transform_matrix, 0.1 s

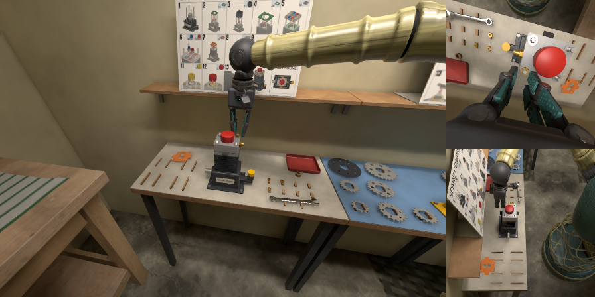R 678 -45 220, 0 1 -100, 22 98 1, 22. Camera 139 1 509, 82 2 -57, 2 -100 0
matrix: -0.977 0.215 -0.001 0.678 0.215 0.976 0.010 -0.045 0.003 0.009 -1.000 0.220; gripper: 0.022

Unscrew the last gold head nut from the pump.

matrix: -0.799 0.601 0.003 0.674 0.601 0.799 0.010 -0.053 0.003 0.010 -1.000 0.220; gripper: 0.027
